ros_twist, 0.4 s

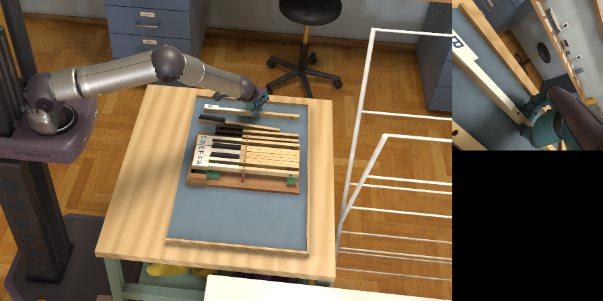R 646 366 28, 32 1 -95, -1 100 0, 7, tips 15 36 124, 24 58 125, 7 58 125, -10 40 63, -21 39 57. Base. Camera 685 -1218 1456, -6 69 -72, 99 11 2

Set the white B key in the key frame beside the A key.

twist: {linear: {x: 0.000, y: -0.002, z: 0.107}, angular: {x: 0.00, y: 0.00, z: 0.00}}
gripper: {position: 0.000}
thumb: {thumb_x: 0.000, thumb_y: 0.000, thumb_z: 0.000}
index: {index_x: -0.002, index_y: -0.004, index_z: -0.001}
middle: {middle_x: 0.000, middle_y: 0.000, middle_z: 0.000}
ring: {ring_x: 0.000, ring_y: 0.002, ring_z: -0.010}
little: {little_x: 0.000, little_y: 0.002, little_z: -0.009}
cmd_vel: {linear: {x: 0.000, y: 0.000}, angular: {z: 0.000}}
